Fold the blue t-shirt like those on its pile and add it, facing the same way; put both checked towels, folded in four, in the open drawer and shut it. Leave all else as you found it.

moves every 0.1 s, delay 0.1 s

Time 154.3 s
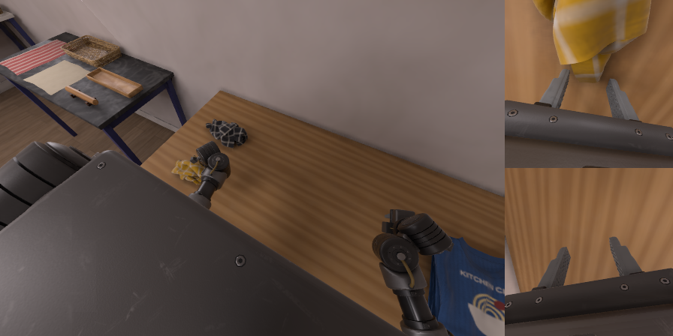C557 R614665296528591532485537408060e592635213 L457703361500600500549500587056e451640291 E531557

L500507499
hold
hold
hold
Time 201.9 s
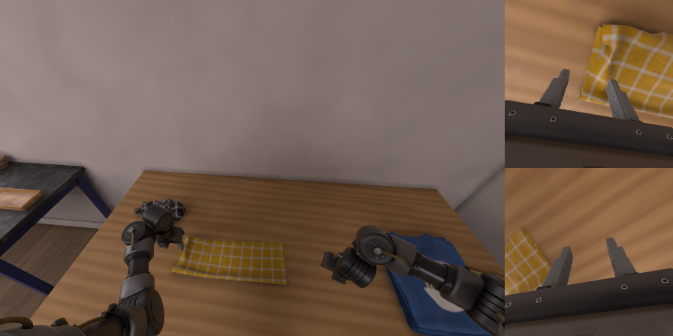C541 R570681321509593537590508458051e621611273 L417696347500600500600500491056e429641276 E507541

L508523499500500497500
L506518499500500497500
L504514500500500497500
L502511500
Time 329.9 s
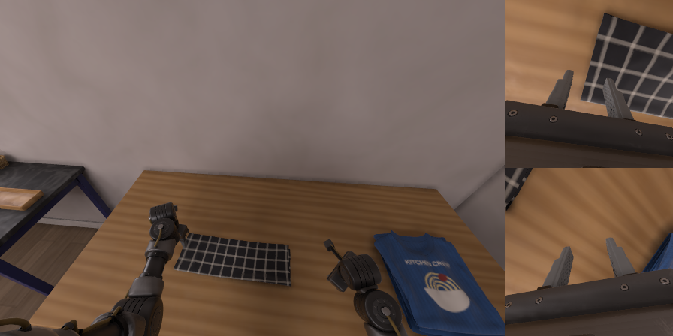C541 R572681318511593536570467563050e579647223 L420698351501600500599499486046e431642274 E507541

L510527501499500494500
L509525501500500495500
L504516501500500498500
L500510500
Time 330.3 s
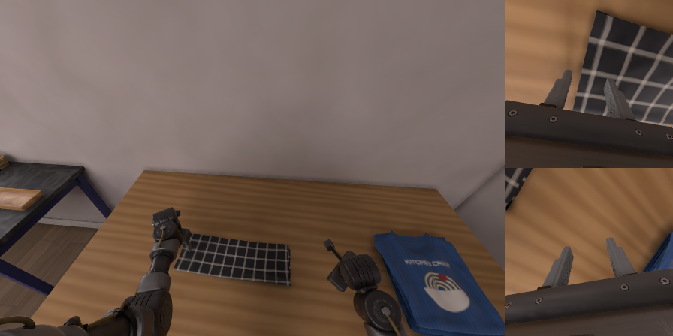C541 R572681318511593536570467563050e579647223 L423708351507600498599493486049e435641277 E507541

L499507499
L499505499
L500503500
hold
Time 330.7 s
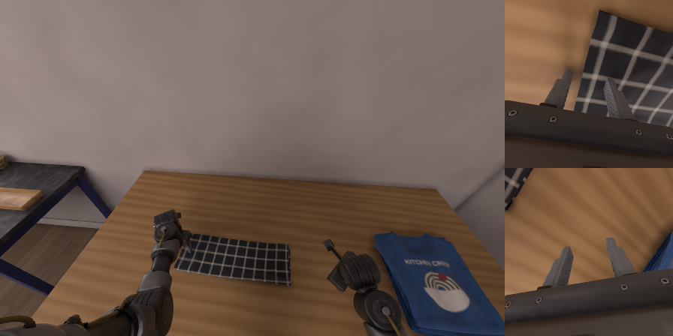C541 R572680319511592536570467563050e579647224 L423710351507600499599493486049e436640278 E507541

hold
L504502500500500500487
L509502499500500500475
L511501498
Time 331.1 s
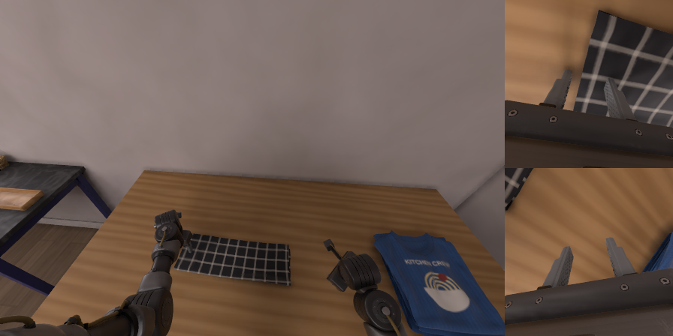C541 R573680318511592536570467563050e579647224 L425710351506600499599494486031e436641278 E507541

L511501498500501499474
L508500499
L506501499500500499494
L503501500500500500494
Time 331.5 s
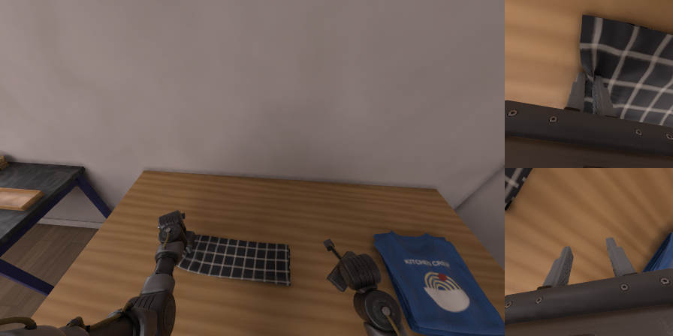C541 R572681318511592536570467563050e579647224 L428710351507600499599493486004e438641277 E507541

L501502500
L500502500499500500495
hold
L500502500500500500500
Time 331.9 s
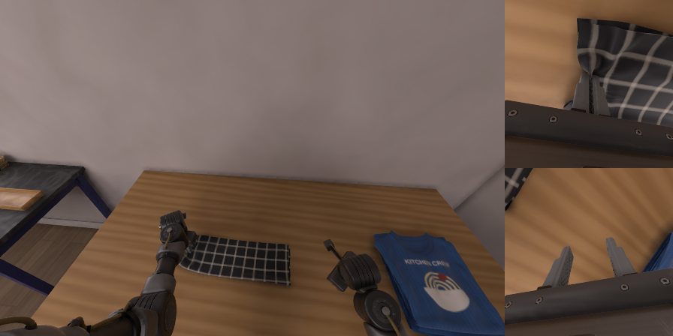C541 R572681318511593536570467563050e579647224 L429710350507600498599493486002e438641277 E507541

hold
hold
hold
hold
L499502500e495501498
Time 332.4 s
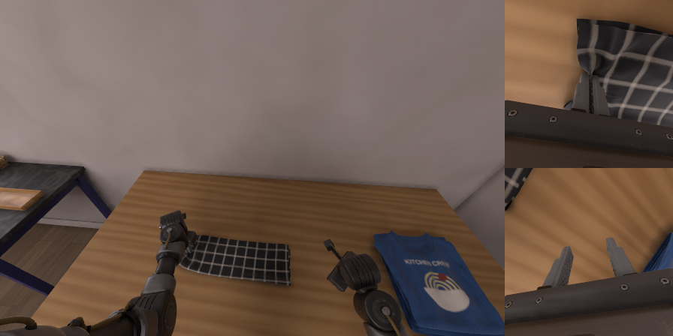C541 R572681318511593536570467563050e579647224 L429710351507600499599493486002e438641276 E507541

Le492501497
Le491501498
L499502500
Le491500500
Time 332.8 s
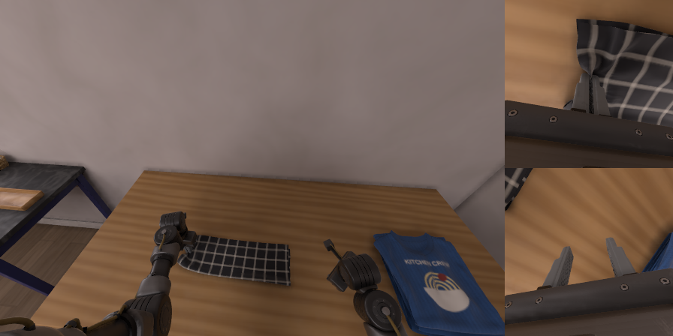C541 R572681318511592536570467563050e579647224 L429710351507600499599493486002e435642276 E507541

Le488499502
Le488499503
Le489498505
Le488497507
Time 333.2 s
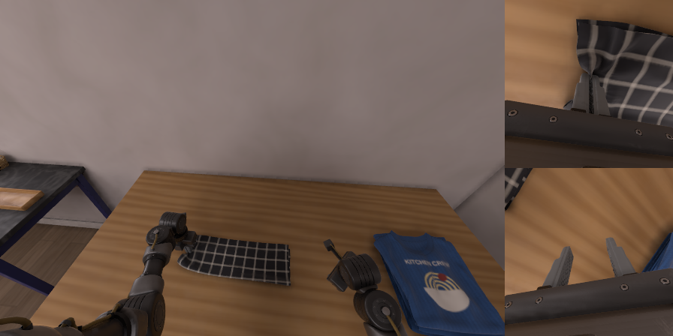C541 R572681318511593536570467563050e579647224 L429710351507600499599493486002e430641277 E507541

L499500500e488496507
L501494500501500501500e495499501
L503488500502500503500
L506483499502500504500
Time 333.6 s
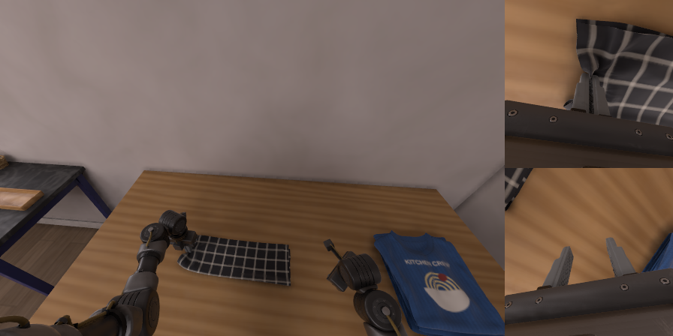C541 R573681318511593536570467563050e579647223 L430706350504600501599496485002e428641276 E507541

L507481498503500503500
L508481498503500503500
L509481498503499503500
L512479499504499502500
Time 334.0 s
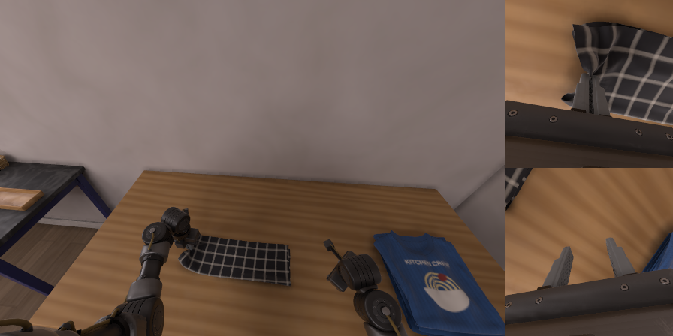C541 R572681318511593536570467563050e579647224 L434698350500600506599501486002e432642273 E507541

L514478499505500501500
L518475498506500501500
L520474497506499500500
L523475497506499500500
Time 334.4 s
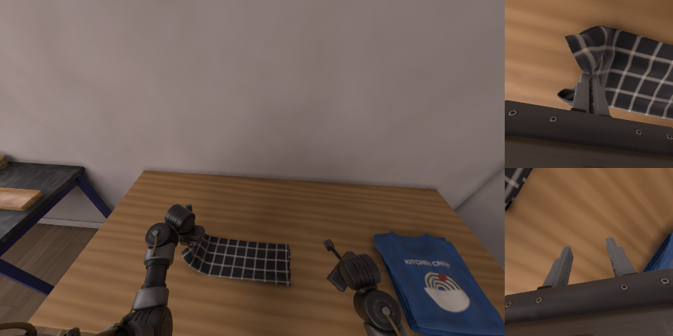C541 R572681318511593536570467563050e579647224 L441688349499599514599503487002e439644268 E507541

L523476497506499500500
L523476497506499500500
L524478497506499499500
L526479497506500498500
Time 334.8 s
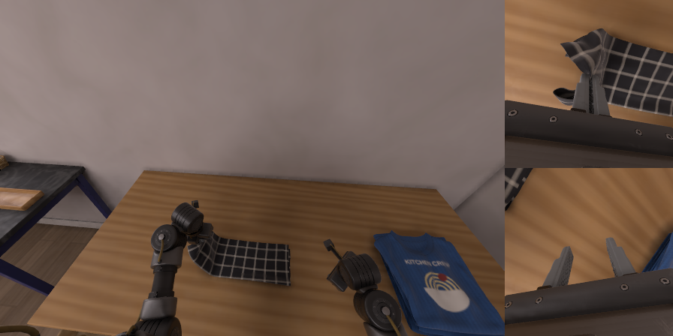C541 R572681318511593536570467563050e579647224 L452676347500597524599503489002e444645264 E507541

L527481496505500497500
L528481496505500497500
L529481496505500497500e514499495
L530483496505501497500e513499496
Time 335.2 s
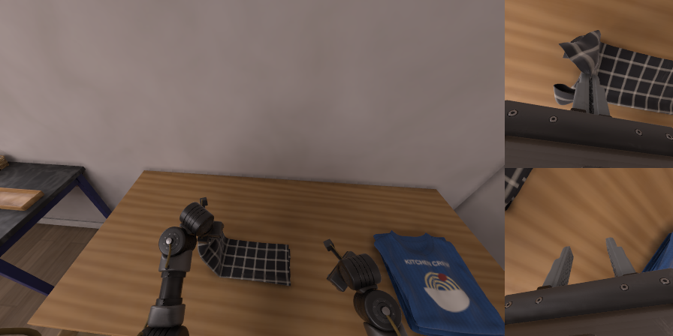C541 R572681318511593536570467563050e579647224 L463669346503595531599500489002e450645261 E507541

L530486496505501497500
L530489497505500496500
L530493497504500496500
L530500497501500497500
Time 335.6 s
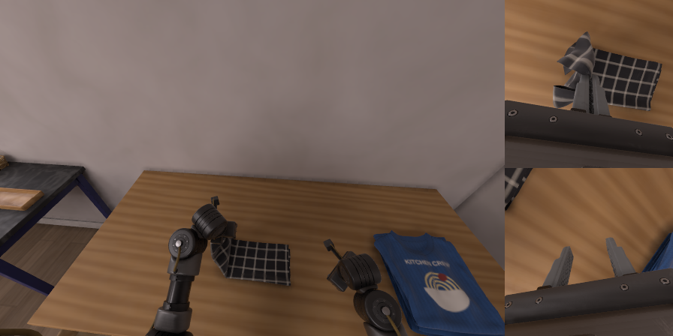C541 R572680318511593536570467563050e579647224 L478664344509592538599495488002e451645260 E507541

L530506497498500499500
L530512497496500499500
L531517496495500498500
L531520496496500498500
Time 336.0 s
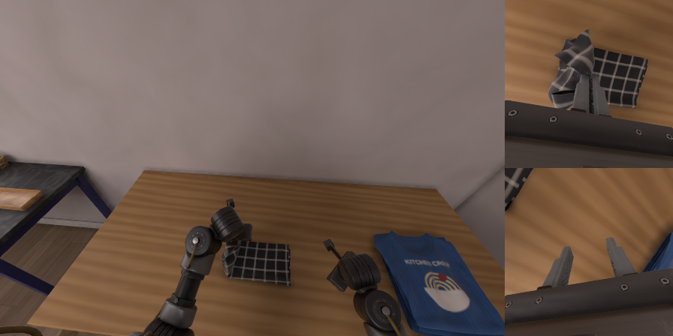C541 R572681318511593536570467563050e579647223 L492670342510594532599493489002e450644264 E507541

L529521496496501499500
L527523496496501499500
L527522496496500498500
L525521496497500499500
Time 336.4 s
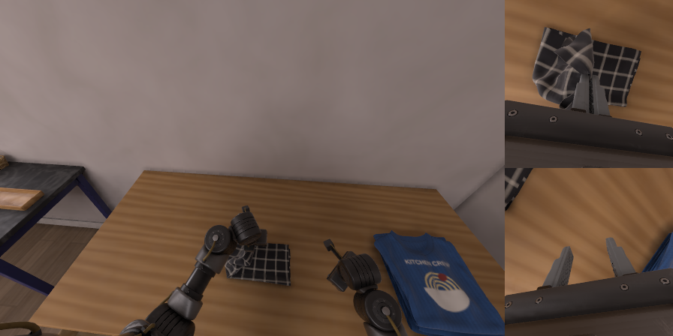C541 R572680318511593536570467563050e579647224 L504680341511596527599491489002e450642270 E507541

L523521497497500500500
L521522497497500500500
L520522497497500499500
L519522498497499499500
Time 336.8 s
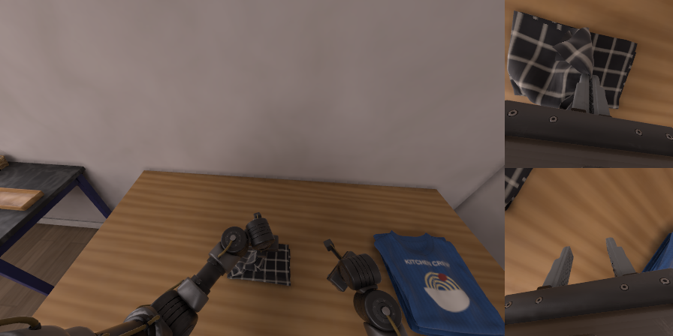C541 R572681318511593536570467563050e579647224 L513690339511597522599491490002e451640276 E507541

L519521497497499500500
L518519497497500500500
L516517497497500500500
L514515498498500500500e510492511
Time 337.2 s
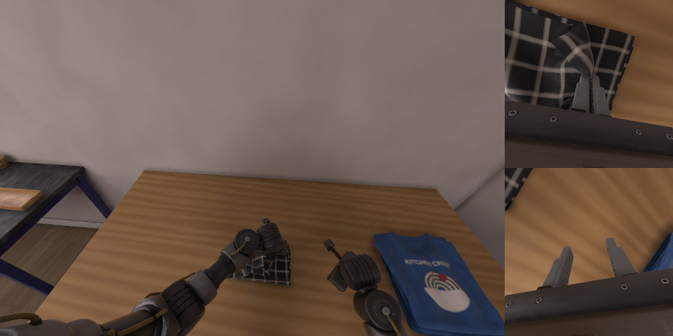C541 R572681318511593536570467563050e579647224 L521698338510598518599491491002e456637280 E507541

L513513498e508492512
L512512499499500500500
L512512499
L511510498499500500500
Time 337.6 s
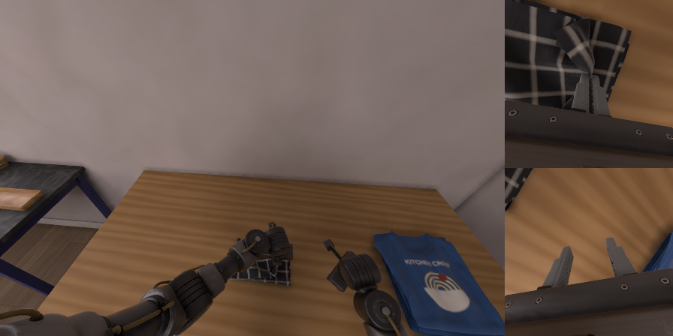C541 R572681318511593536570467563050e579647223 L526703338510598517599491491002e460633284 E507541

L509507498
L505504499
hold
hold
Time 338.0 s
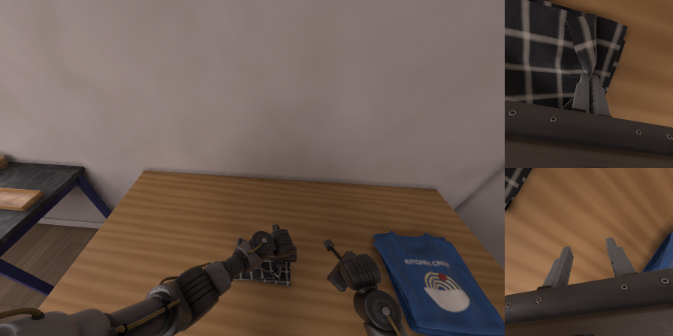C541 R572681318511593536570467563050e579647224 L528706338510598516599491491002e462632285 E507541

hold
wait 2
L500500499
hold
hold
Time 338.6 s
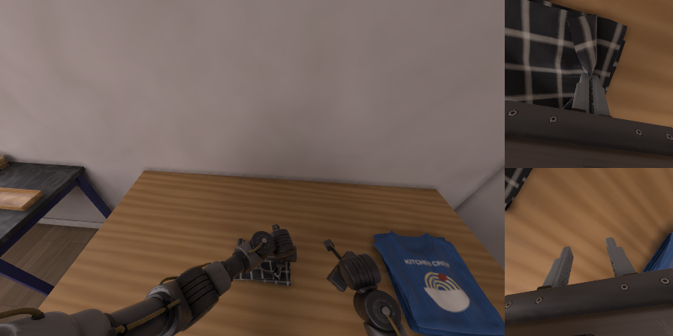C541 R572681318511593536570467563050e579647224 L528705337510598516599491491002e462632285 E507541

hold
L499499500500500500523
L498499500500500500540
L497499499500500499540
L498499499500500499537
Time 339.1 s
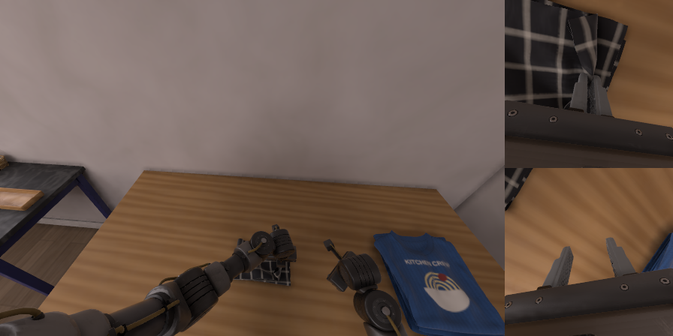C541 R572681318511593536570467563050e579647224 L528705337510598516599491491021e461633285 E507541

L499499500e497496508
Le497491517
Le498489520
Le499488520
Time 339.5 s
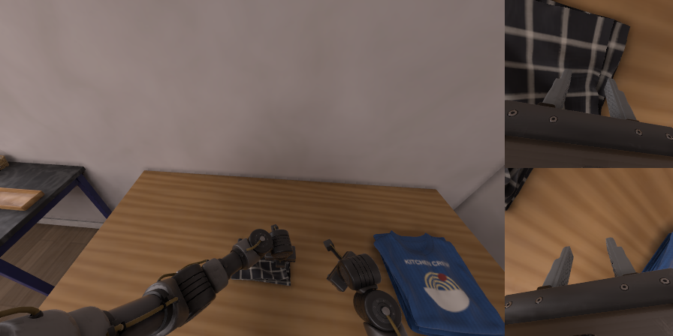C541 R572681318511592536570467563050e579647224 L527705337511598517599491491051e460630290 E507541

Le500487520
Le502486519
Le503484519
Le504483519
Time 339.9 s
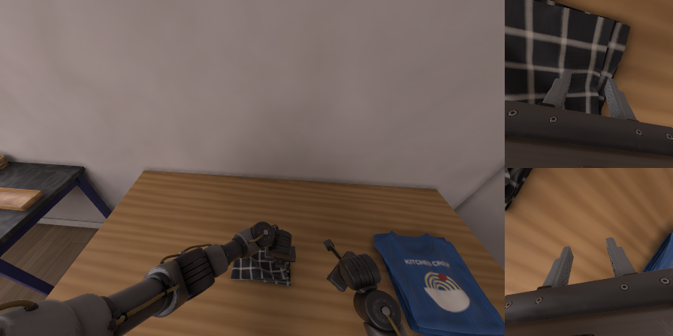C541 R572681318511593536570467563050e579647224 L527705337511598517599491491051e460624299 E507541

Le505483518
Le506483516
Le507483515
L499499499499500500525e505487511
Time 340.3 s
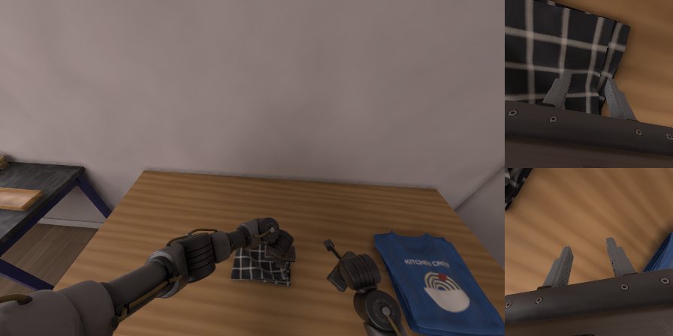C541 R572681318511593536570467563050e579647223 L527705337511598517599491491051e462616306 E507541

Le502494505
L498500494
L497501486499500501500
L497501480498500501500
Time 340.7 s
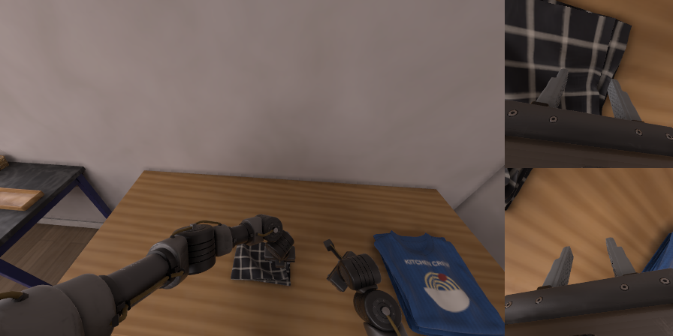C541 R572681318511593536570467563050e579647223 L526705335510598516599491491074e461616306 E507541

L497500477498501501500
L500501481
L507501489499500500500
L515501495499500499500
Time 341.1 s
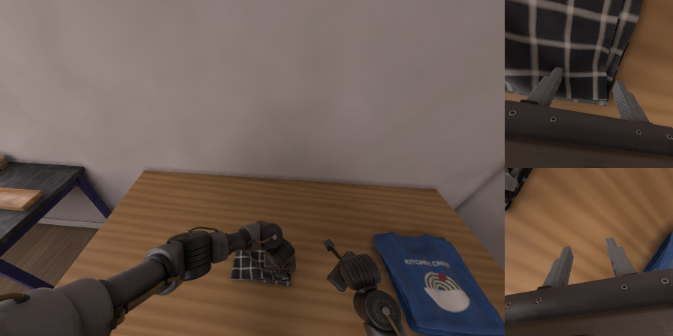C541 R572681318511593536570467563050e579647224 L526706327510599514599492490076e461619304 E507541

L522501496500500499500
L527501495501500499500
L529500495501500498500
L524500496
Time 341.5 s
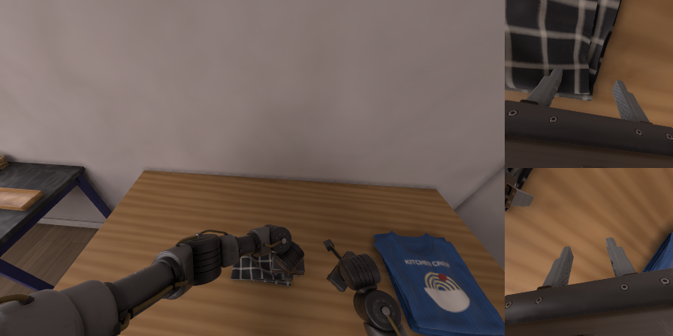C541 R572681318511593536570467563050e579647224 L538706325512598514599490491076e470617301 E507541

L518500498501500499500e518493496
L511494500502500498497
L504484501502500497500
L499476502503500497494
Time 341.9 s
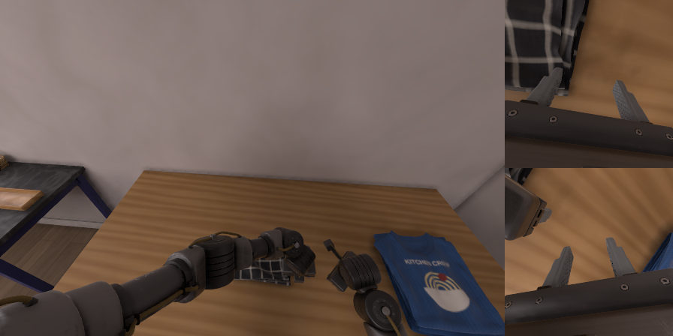C541 R572681318511593536570467563050e579647224 L543703324514598516599487490072e473616301 E507541

L497473502504500497500
L495476502
L490485504501499501500
L481491506500499502500e487498508
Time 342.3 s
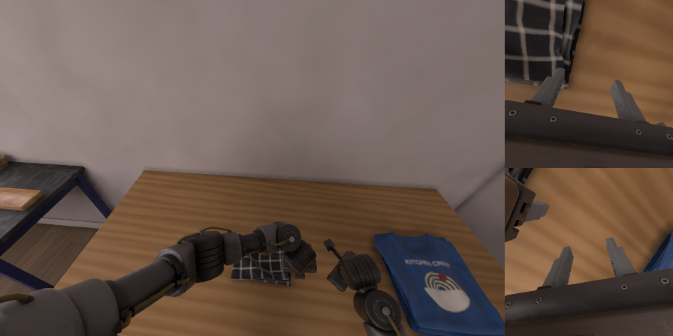C541 R572680318511593536570467563050e579647224 L541693326516597520598485490070e467616304 E507541

L472494508500500502500
L463495511500500502497
L457495512499500503497
L454496512499500503500
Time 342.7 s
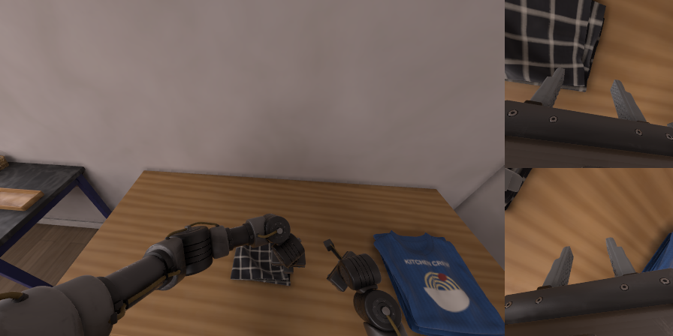C541 R572681318511593536570467563050e579647224 L528691329514597520599488490070e454617308 E507541

L452497512500500503500e462500509
L453498512500500503500
L455498512
L458500511499500502500
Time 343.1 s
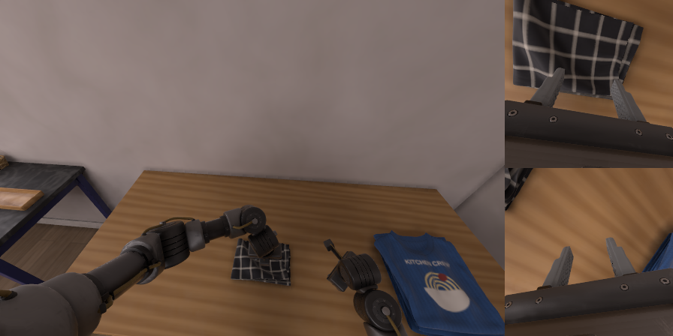C541 R572680318511593536570467563050e579647224 L508689335510598520599492490069e438617311 E507541

L460502509497500503500e472494505
L462503508496501503500e474487510
L462504509497501503500e473487509
L463506508497501503500
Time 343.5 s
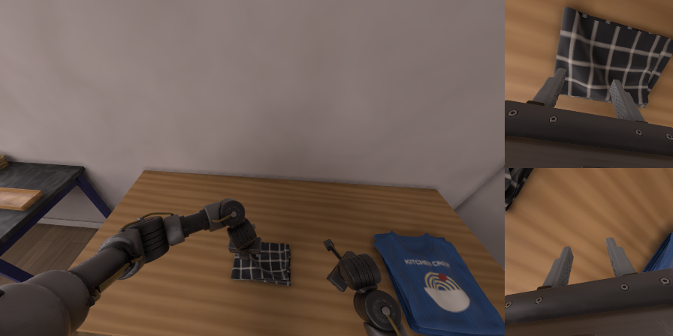C541 R572680318511593536570467563050e579647224 L488690339506599515599496490067e425613314 E507541

L463507508496501503500
L462508508496501503500
L463509507497501502500
L471508505497501502500
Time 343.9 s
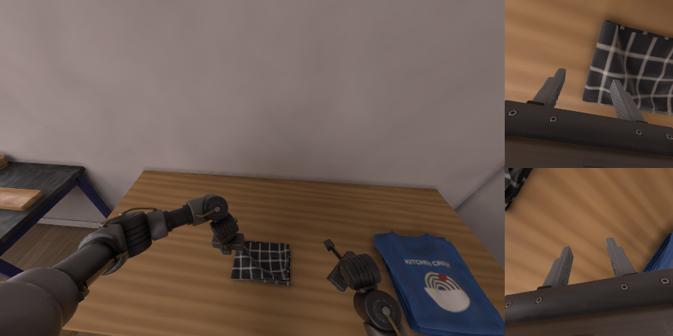C541 R572680318511593536570467563050e579647224 L473693342502599511599499488067e415611313 E507541

L487504503
hold
hold
hold
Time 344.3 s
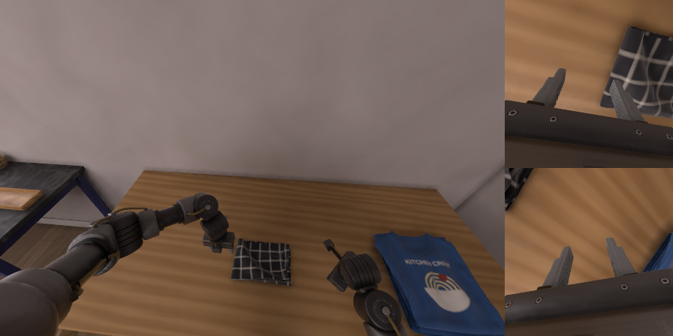C541 R572680318511593536570467563050e579647224 L468695343501600508599500488067e413611313 E507541

hold
L512507499498500498500
L525515497495499496497
L531517497493499495500
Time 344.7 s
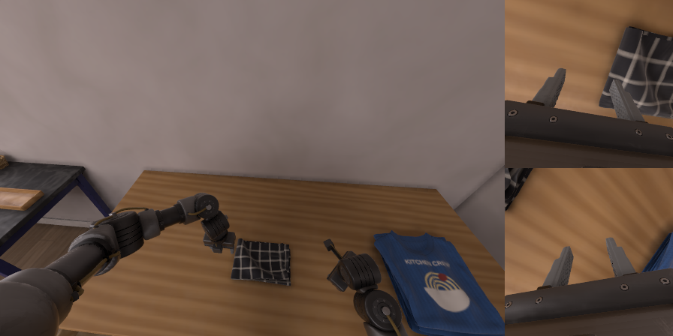C541 R573680318511592536570467563050e580647224 L474698343504600505599497488066e419612313 E507541

L529515498494499495500
L518509499
L505503499499500499500
hold
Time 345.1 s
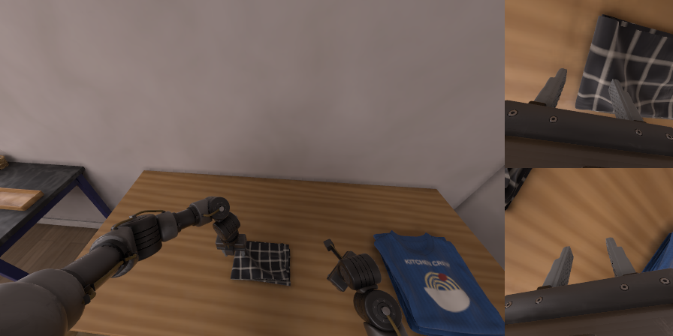C541 R572680318511593536570467563050e579647223 L481702342508600499599492490064e425614313 E507541

hold
hold
hold
hold
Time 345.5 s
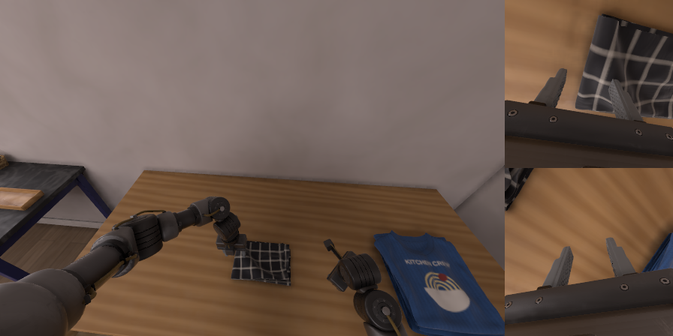C541 R572680318511593536570467563050e579647224 L481702342508600499599491489064e426614313 E507541

L500500500e500507493
Le503516485
L500500499e505520482
Le506519481
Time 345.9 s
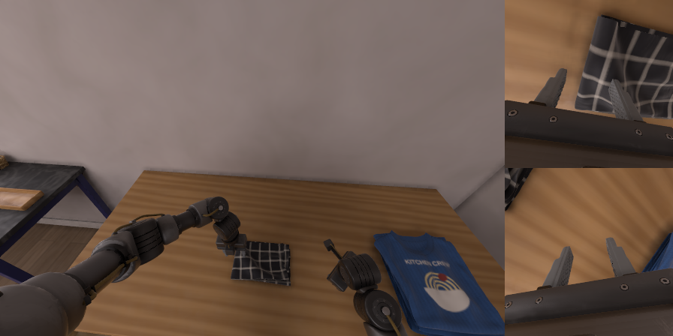C541 R572681318511593536570467563050e579647224 L481702342509600499599491489064e427620308 E507541

Le508518481
Le510518481
Le511517480
Le512516480
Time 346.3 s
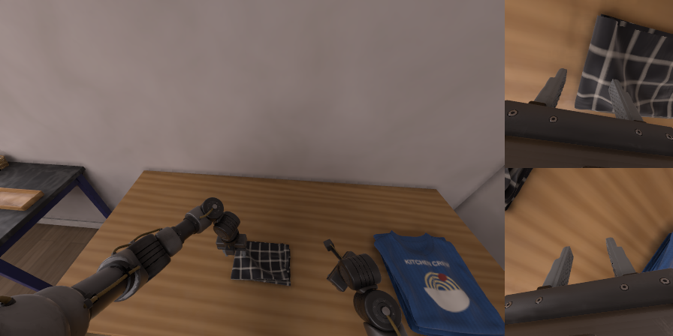C541 R572681318511593536570467563050e579647224 L481702342509600498599491489064e431627300 E507541

Le513515480
Le514515480
Le515514479
L501500500501500500500e516513479
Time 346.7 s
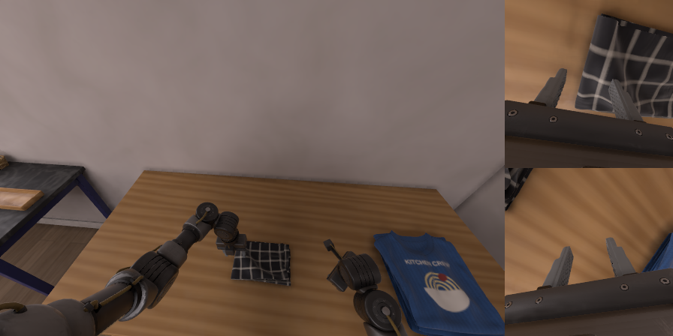C541 R572681318511593536570467563050e579647224 L481702342509600498599491489064e437632293 E507541

L500500501e520515473
Le517512475
Le513509479
Le512508480
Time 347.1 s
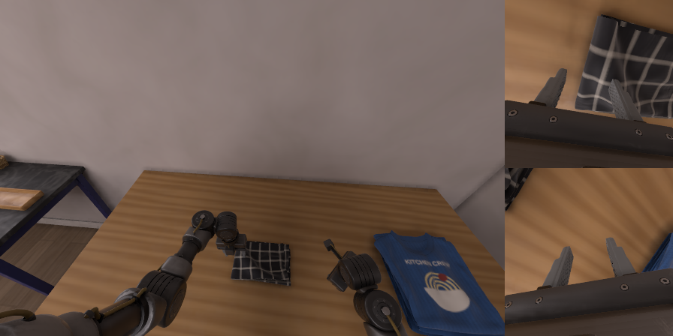C541 R572680318511593536570467563050e579647224 L481702342509600499599491489064e444638283 E507541

Le510507482
L500500500
hold
hold
